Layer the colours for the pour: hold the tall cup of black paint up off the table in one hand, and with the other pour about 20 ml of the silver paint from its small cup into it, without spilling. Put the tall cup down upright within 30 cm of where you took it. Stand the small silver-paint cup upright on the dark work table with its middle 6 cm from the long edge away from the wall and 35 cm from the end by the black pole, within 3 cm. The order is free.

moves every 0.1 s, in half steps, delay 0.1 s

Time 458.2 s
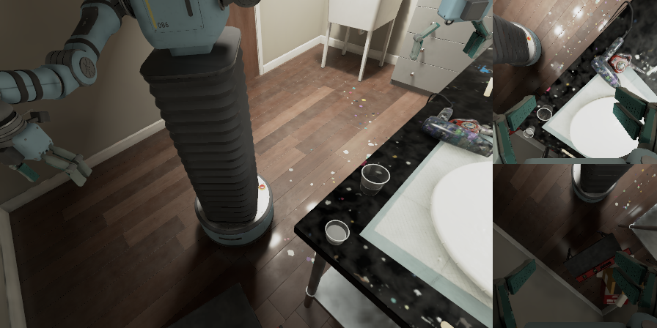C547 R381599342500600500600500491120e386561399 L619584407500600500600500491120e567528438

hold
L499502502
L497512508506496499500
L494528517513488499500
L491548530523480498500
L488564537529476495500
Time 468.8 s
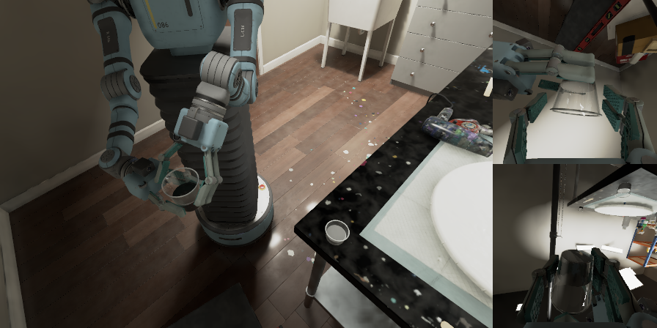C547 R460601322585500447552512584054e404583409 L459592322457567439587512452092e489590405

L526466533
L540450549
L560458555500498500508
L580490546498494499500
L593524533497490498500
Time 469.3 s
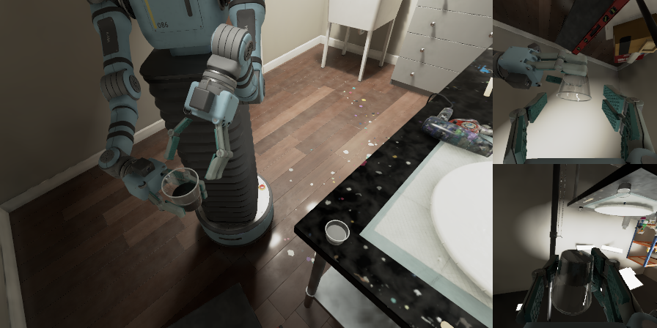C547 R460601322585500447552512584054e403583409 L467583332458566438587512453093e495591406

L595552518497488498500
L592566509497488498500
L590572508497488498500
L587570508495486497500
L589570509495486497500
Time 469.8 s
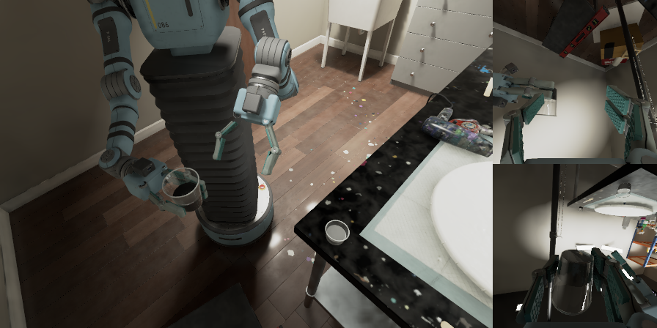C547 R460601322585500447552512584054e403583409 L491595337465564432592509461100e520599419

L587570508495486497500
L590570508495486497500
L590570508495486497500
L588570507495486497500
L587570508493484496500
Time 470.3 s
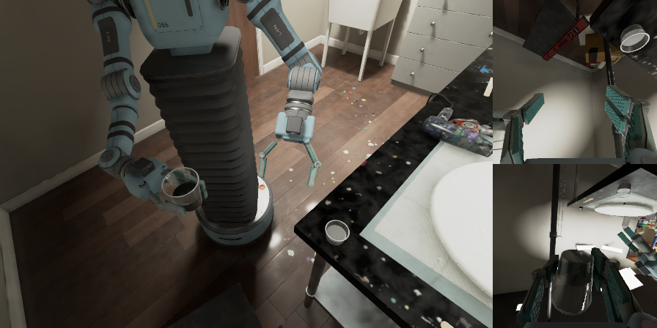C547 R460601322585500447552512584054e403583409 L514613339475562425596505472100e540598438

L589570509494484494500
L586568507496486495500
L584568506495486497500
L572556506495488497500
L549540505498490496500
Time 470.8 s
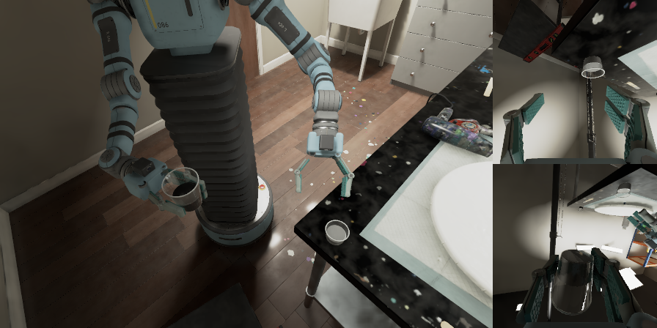C547 R460601322585500447552512584054e403583409 L536631341485558420599502483100e547595447

L528524504
L513514501
L504506500
L500502500500498500500
hold
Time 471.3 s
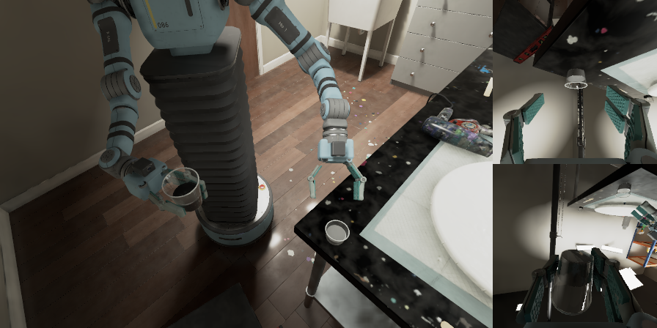C547 R460601322585500447552512584054e403583409 L544638342489557419599500487100e547595448

hold
L500510486
L499522468500500500485
L496534447
L493540436
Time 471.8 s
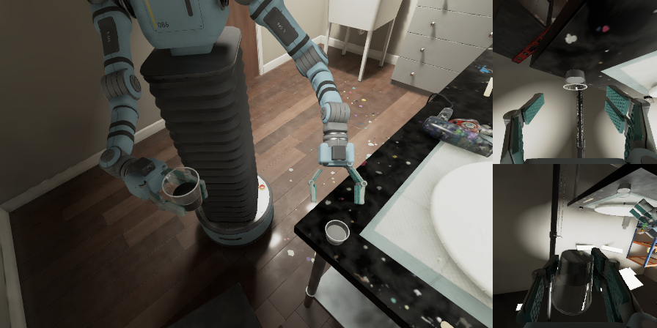C547 R460600322585500447552512584054e404583409 L544640339489557419599501488100e544597444

L491538440
L493532455501498498500
L495524466
L496518473
L497510486
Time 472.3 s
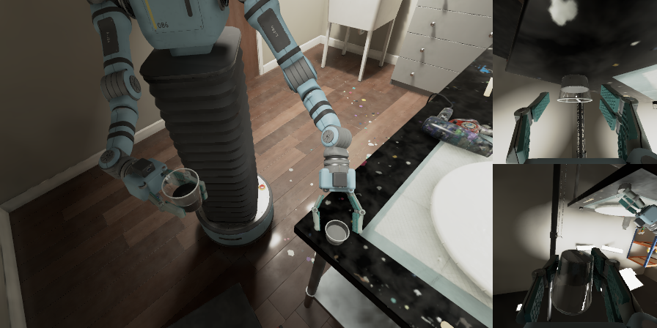C547 R460601322585500447552512584054e404583410 L543649325489557419599501488085e533598427

hold
hold
L500498500500500500464
hold
hold
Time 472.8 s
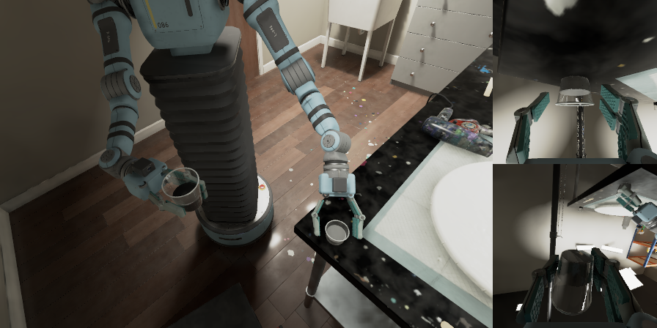C547 R460601322585500447552512584054e404583409 L543650323490558419599500488085e531597424

L500500500
hold
hold
L500498500
L500488500
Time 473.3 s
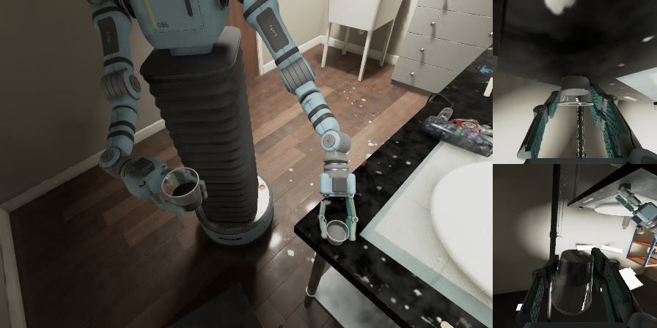C547 R460601322585500447552512584054e403583409 L543650323490557419599500488051e531597424

L500474500
L500458500
L499448502
L499452502
L500464500498500499500
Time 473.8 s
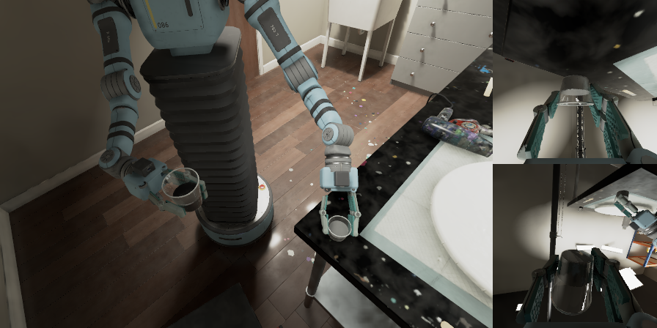C547 R460601322585500447552512584054e403583409 L543642323490558419599500488051e534597427

L498480499
hold
hold
hold
L490486501500506500500
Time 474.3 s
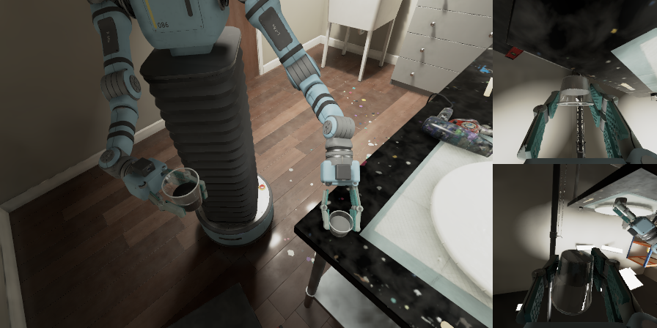C547 R460601322585500447552512584054e403583409 L543638323490557419599500488051e535597428

L478472500500512500500
L462452500500520500500
L448436500500528500500
L438424501500534500500
L432416499499538502500
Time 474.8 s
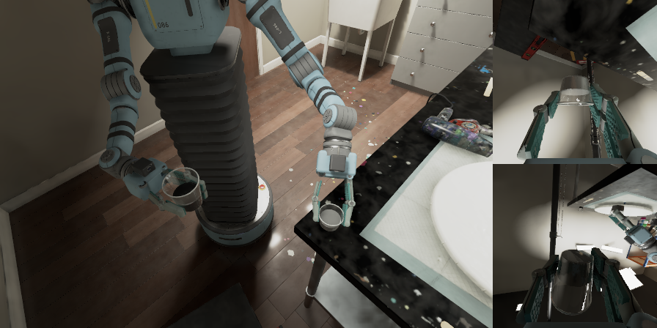C547 R460601322585500447552512584054e403583409 L534627323478558421596499473051e537595428

L430410498499540502500
L427410499499540502500
L427410499500540500500
L429414500502538501500
L429412500501540503500
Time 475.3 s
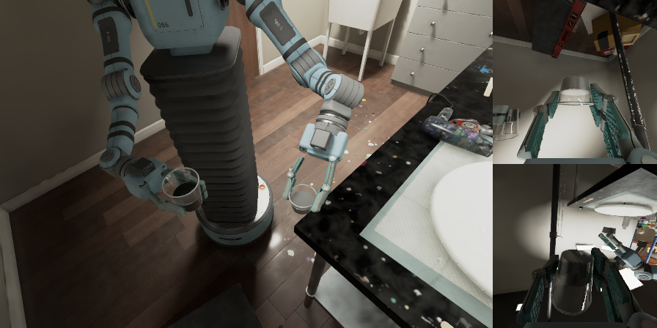C547 R460601322585500447552512584054e404583409 L516605322454558433582499443051e537589420

L429410500499540502500
L428410501499540502500
L426412500499540502500
L426426500500538500500
L423438501500538500500
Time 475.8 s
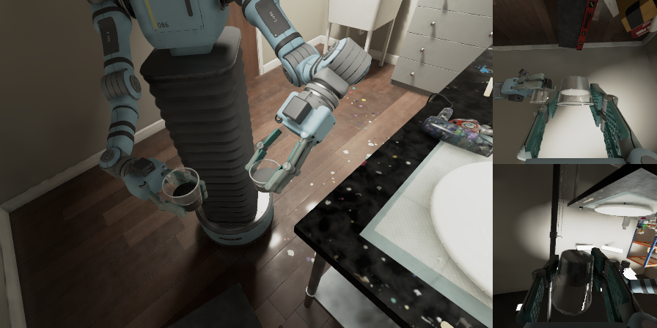C547 R460601322585500447552512584054e404583410 L498583322433557452558500418051e530578404

L419456500500538500500
L415472500500538500500
L412488501500536500500
L411498502499534497500
L423502501499528487500
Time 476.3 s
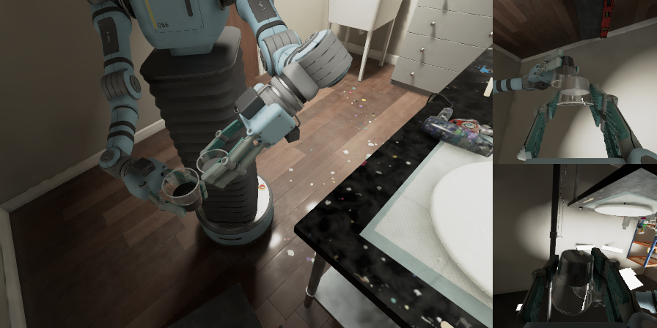C547 R460601322585500447552512584054e404583410 L479575322422558475530500405051e515563392

L442500501496522476500
L466498502494512468500
L483498501494504465500
L494496501494500465500
L497494501494498468500
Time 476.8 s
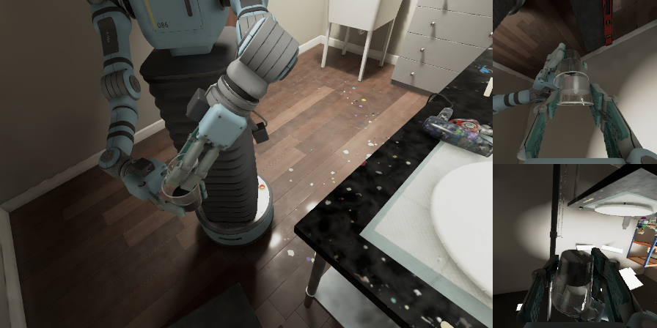C547 R460601322585500447552512584054e404583409 L465576322435575487513493401051e502551387

L496496502496498476500
L497500501498500485500
L497500501
L500498500499500497500
L502498501
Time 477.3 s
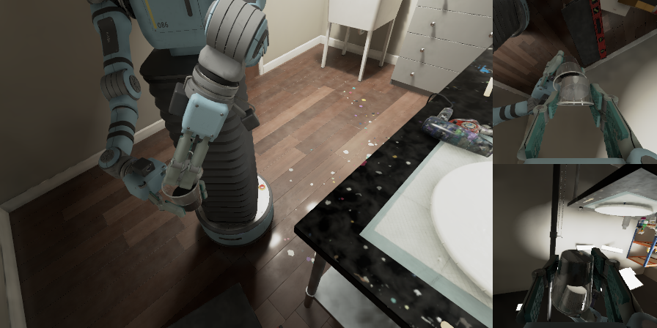C547 R460601322585500447552512584054e403583409 L464575322447584485512489401051e496549387

hold
hold
hold
hold
hold
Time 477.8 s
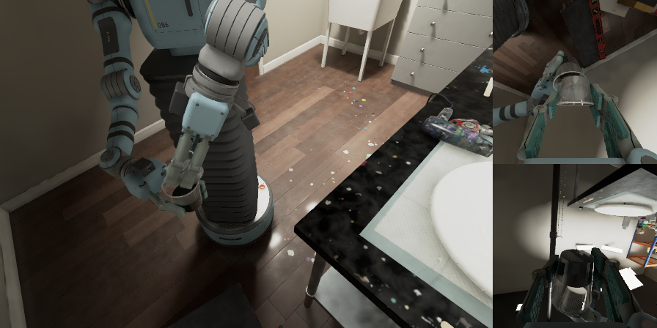C547 R460601322585500447552512584054e403583409 L465575322448584484512489401051e496550387

hold
hold
hold
L496498502498500485500
L492498502496500469500
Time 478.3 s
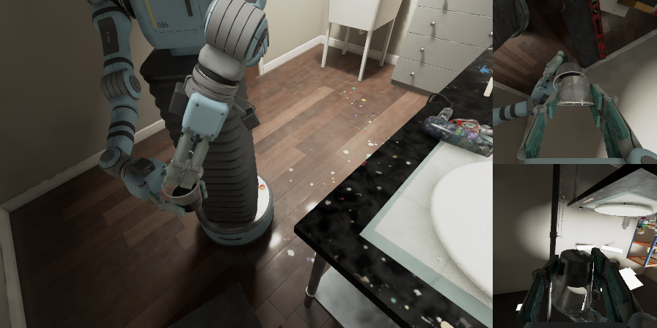C547 R460601322585500447552512584054e403583409 L465575322448584484512489401051e496550387

L488496504494500461500
L488498504494500461500
L488498504493500460500
L489500502493500460500
L489502502493500460500
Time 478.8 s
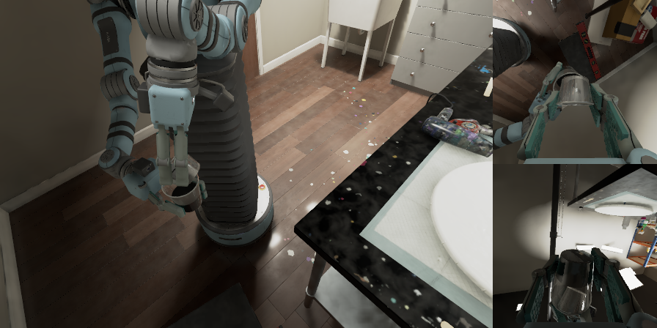C547 R460601322585500447552512584054e403583409 L462575322479596480507481402051e485545387

L491502504494500461500
L493500503495500471500
L494498501496500481500
hold
L499500502
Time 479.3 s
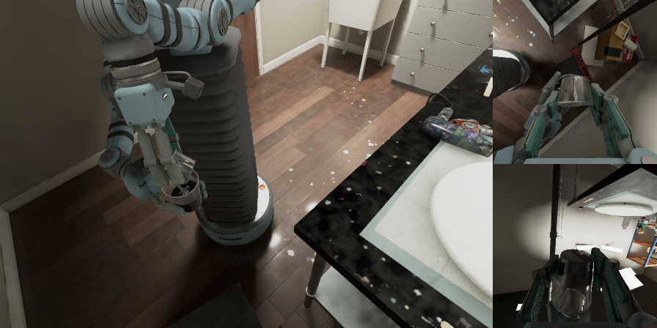C547 R460601322585500447552512584054e404583409 L460575323505597476501476403051e475541390

hold
hold
hold
hold
L499498502501500498500
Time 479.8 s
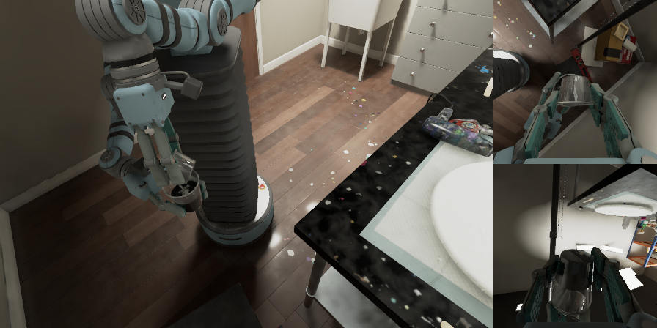C547 R460601322585500447552512584054e403583409 L460576323505597476501476403051e475541390

hold
hold
hold
hold
L500500500
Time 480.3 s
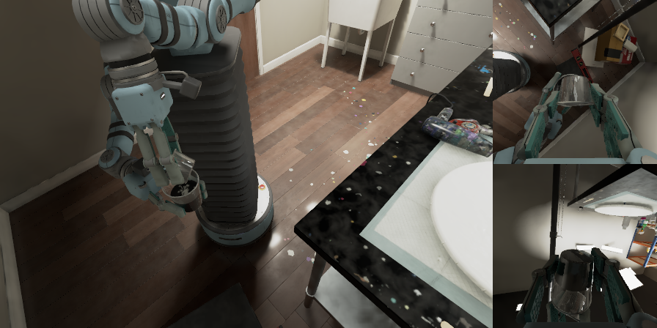C547 R460601322585500447552512584054e403583409 L460575323506597476501476403051e475540390

hold
L500498500499500502500
L502498501501500510500
L504498500504500519500
L509498501506500528500
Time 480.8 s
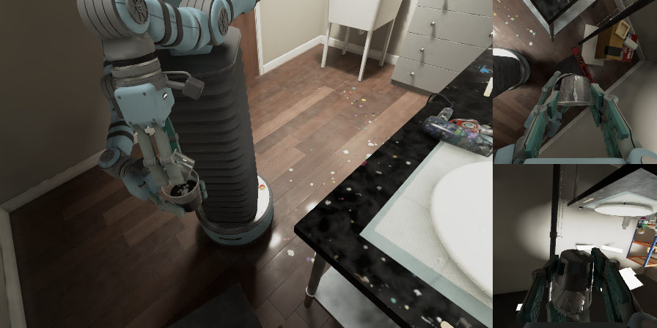C547 R460601322585500447552512584054e403583409 L460575323501597477502477403051e475541390

L512498500505500534500
L510498499505500537500
L510500499506500535500
L510498499506500535500
L507500500505500537500
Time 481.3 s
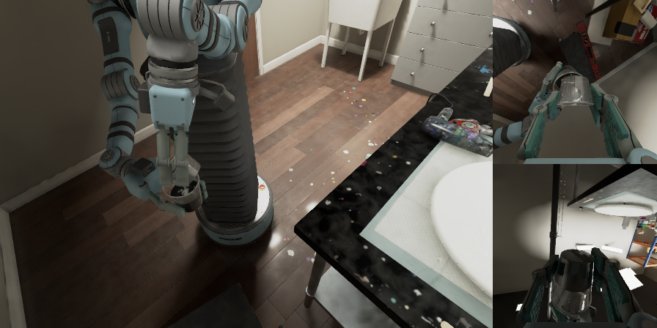C547 R460601322585500447552512584054e403583409 L463575322473594481508483402051e485545387

L507500500505500537500
L507502500506500535500
L507502500506500535500
L507502500506500535500
L507504500503500535500
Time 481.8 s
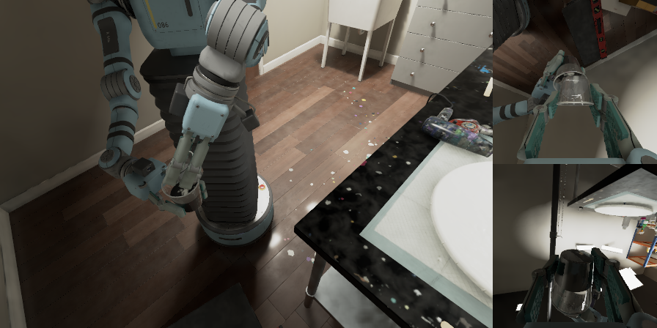C547 R460601322585500447552512584054e403583409 L465575322444582485512491401051e496549387

L507506500503500535500
L507504500506500535500
L506504502506500532500
L504504500503500525500
L503504499502500515500
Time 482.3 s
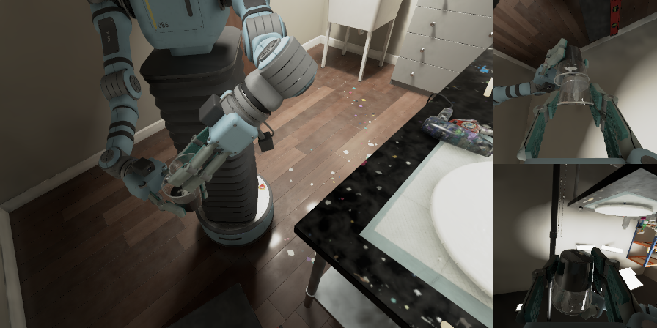C547 R460601322585500447552512584054e403583409 L466577322422561488514499401051e505552387

L500500500502500508500
hold
hold
hold
hold
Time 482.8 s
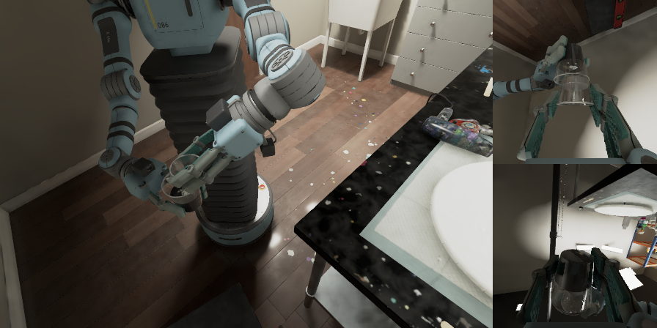C547 R460601322585500447552512584054e403583409 L466577322419557489514500401051e507552387

hold
hold
hold
hold
hold
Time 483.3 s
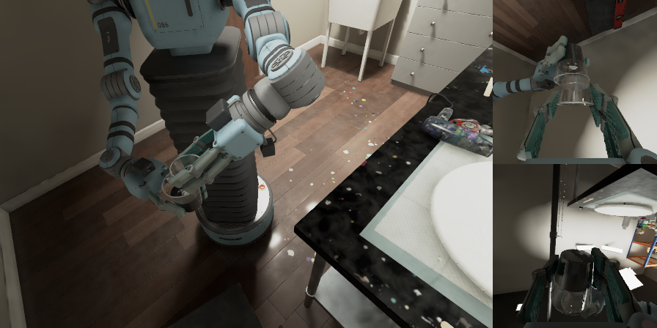C547 R460601322585500447552512584054e403583409 L466577322419557489514500401051e507552387

hold
hold
hold
hold
L515498507500494500500
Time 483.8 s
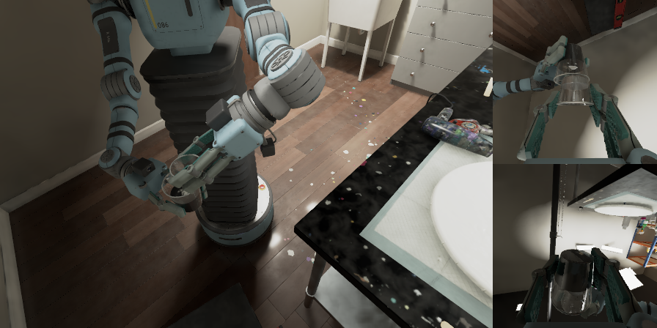C547 R460601322585500447552512584054e403583409 L466577322419557489514500401051e507552387

L532498513500486500500
L556498524500478500500
L574496533499472502500
L581500537501466503500
L582506538502464501500
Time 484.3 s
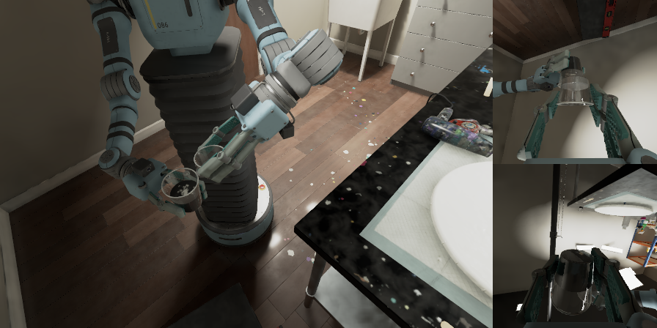C547 R460601322585500447552512584054e403583409 L479576327423558474532499405051e515569394

L577512535502462501500
L569516530502464501500
L562522525501464503500
L559526523501462503500
L556530524502462501500
